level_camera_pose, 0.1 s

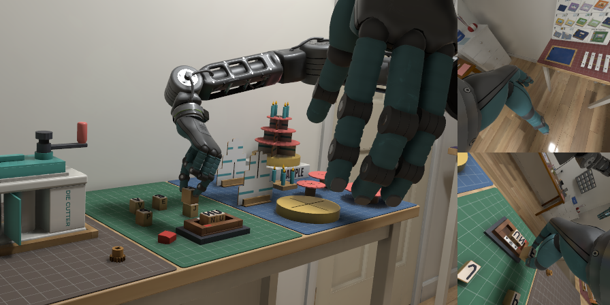R -54 273 1040, -25 94 -24, 72 1 -70, 13, tips 15 25 124, 15 62 126, 7 44 69, -10 40 60. L 74 52 361, -24 95 22, -2 -23 97, 96, tips 15 12 123, 21 -106 124, 4 -106 125, -13 -107 122. Base. Camera 362, 1 18 98, 100 -7 0
R487568510475594476572501430013t500500500i500500500m500500500r500500500 L518513340476595522498477597096t500500500i500500500m500500500r500500500 B500500500

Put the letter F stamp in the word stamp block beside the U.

R499569514474594477568501427000t501516496i502484495m500500497r500501497 L519513340476595521498478597096
